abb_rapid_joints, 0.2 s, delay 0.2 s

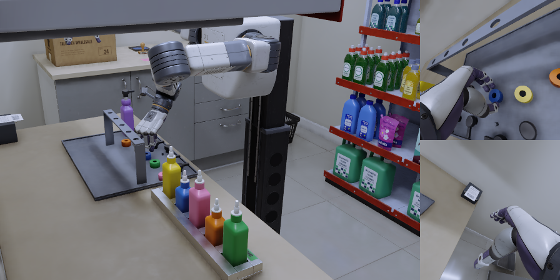R joints 99 84 -72 109 -96 81 -156, 491 -434 325, 0 0 -100, 100 0 0, 96, tips 15 -12 123, 21 106 124, 4 106 125, -13 107 122, -28 104 102. L joints 94 15 -122 126 53 -94 146, 406 65 38, 0 0 -100, -88 -47 0, 31, tips 15 -23 125, 24 -69 126, 6 -69 125, -10 -41 66, -21 -39 59. Torso joints 748. Base. Camera 792 1346 640, -40 -83 -39, -90 43 1
T_ROB_R: MoveAbsJ [99.1,84.4,-72.3,108.8,-95.8,81.3,-155.6], vmax, fine, tool0;
T_ROB_R: g_MoveTo 96.0;
T_ROB_R: Set_thumb [15.0,-12.0,123.1];
T_ROB_R: Set_index [21.1,105.6,124.2];
T_ROB_R: Set_middle [4.0,106.3,125.3];
T_ROB_R: Set_ring [-12.5,106.7,121.6];
T_ROB_R: Set_little [-28.1,104.4,102.2];
T_ROB_L: MoveAbsJ [94.3,15.0,-121.6,126.0,52.6,-93.5,146.3], vmax, fine, tool0;
T_ROB_L: g_MoveTo 31.0;
T_ROB_L: Set_thumb [15.0,-23.3,124.6];
T_ROB_L: Set_index [24.2,-69.2,125.5];
T_ROB_L: Set_middle [5.9,-69.3,125.2];
T_ROB_L: Set_ring [-9.5,-40.7,65.7];
T_ROB_L: Set_little [-21.4,-39.1,59.3];
Set_torso [747.6];
Set_base [0.0,0.0,0.0];

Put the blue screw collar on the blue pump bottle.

T_ROB_R: MoveAbsJ [99.0,84.4,-72.3,108.7,-95.8,81.3,-155.6], vmax, fine, tool0;
T_ROB_R: Set_thumb [14.9,-12.0,123.1];
T_ROB_L: MoveAbsJ [92.5,14.6,-122.8,124.8,50.5,-92.9,146.6], vmax, fine, tool0;
T_ROB_L: g_MoveTo 11.0;
T_ROB_L: Set_thumb [16.1,-33.4,123.0];
T_ROB_L: Set_index [23.2,-61.5,124.5];
T_ROB_L: Set_middle [5.9,-63.6,123.9];
T_ROB_L: Set_ring [-9.5,-40.7,64.7];
T_ROB_L: Set_little [-21.3,-39.1,58.2];
Set_base [0.0,0.1,0.0];
